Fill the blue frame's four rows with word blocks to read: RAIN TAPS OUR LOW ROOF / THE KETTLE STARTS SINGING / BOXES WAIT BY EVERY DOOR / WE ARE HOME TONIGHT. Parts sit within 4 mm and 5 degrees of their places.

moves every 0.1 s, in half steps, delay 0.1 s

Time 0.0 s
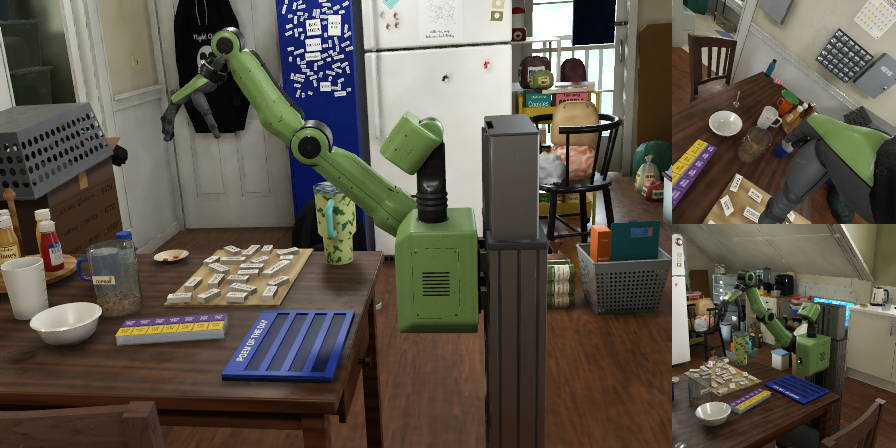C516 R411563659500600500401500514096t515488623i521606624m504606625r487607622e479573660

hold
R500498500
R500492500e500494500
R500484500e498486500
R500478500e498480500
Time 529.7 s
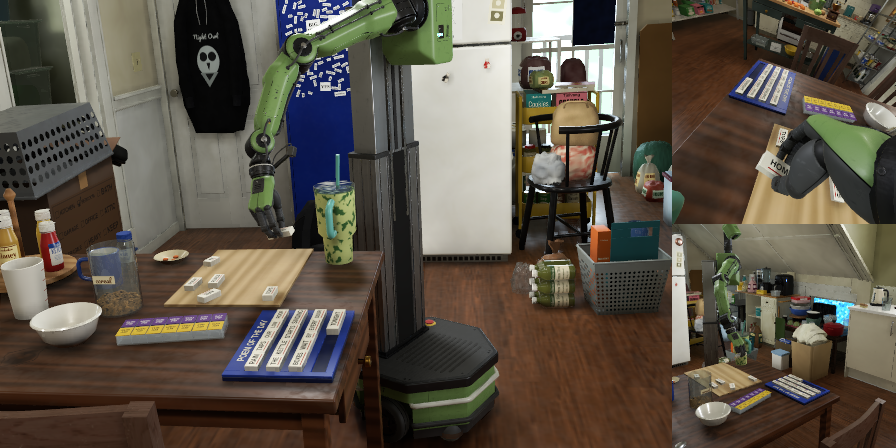C516 R454631685528595512469521407022t515528625i523565625m506564626r490543555e471527745

B573497457
B575497458
B575497457
B575497457
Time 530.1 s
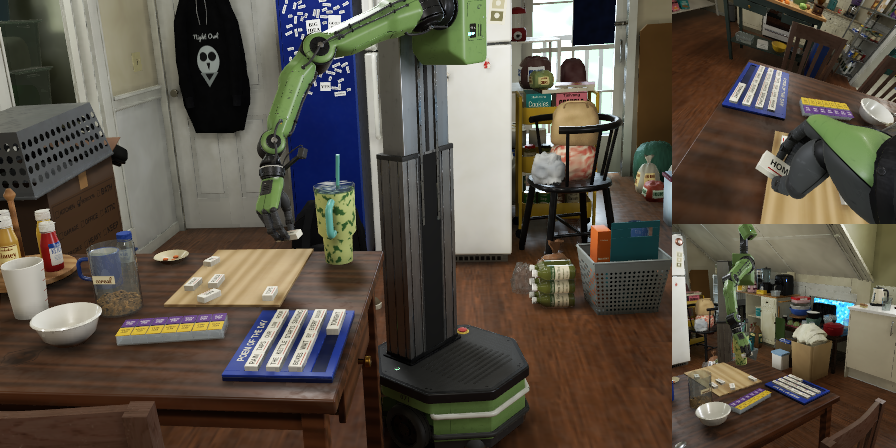C516 R459631677529595508456521413022t515528625i523565625m506564626r490543555e486527733

B573497458
B570497459
B565497461
B560498465
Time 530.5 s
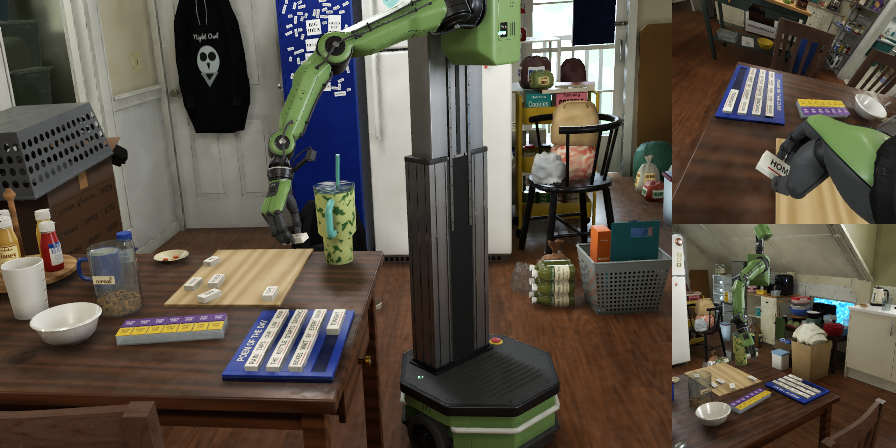C516 R463631670530595505446521419022t515528625i523565625m506564626r490543555e496527723

B555498469
B548499473
B541499476
B532499482
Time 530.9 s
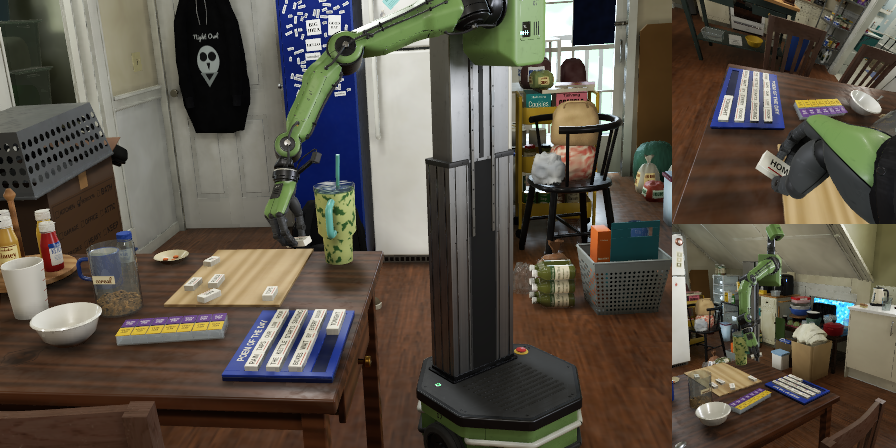C516 R465631665530595503440521423022t515528625i523565625m506564626r490543555e501527716

B524499485
R500500500 B515499492
hold
hold
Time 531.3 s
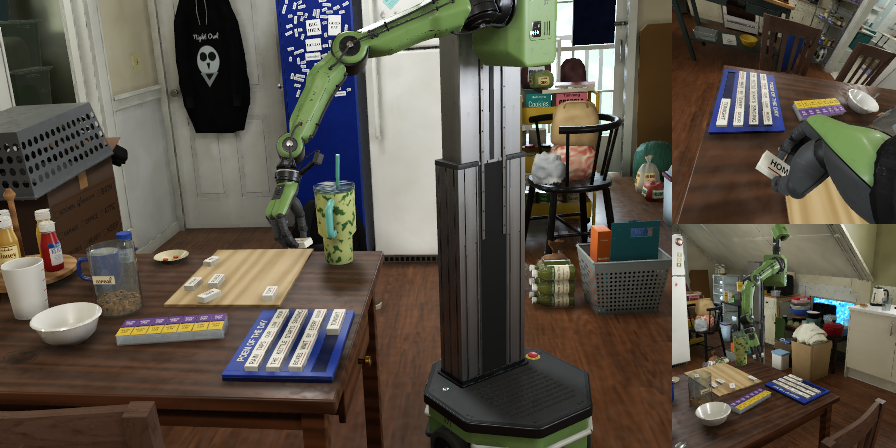C516 R466631662530595501437521425022t515528625i523565625m506564626r490543555e504527712

R500498502
hold
hold
hold
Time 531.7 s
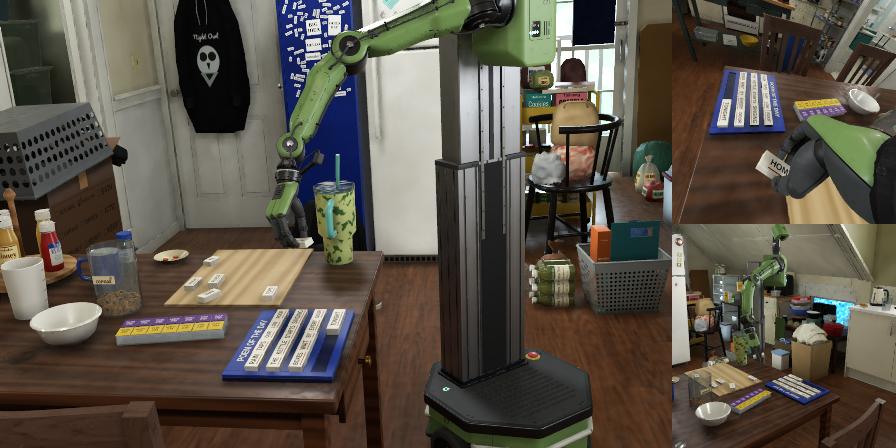C516 R466631662530595501437521425022t515528625i523565625m506564626r490543555e504527711

B501500500
B505500497
B512500492
B522500486
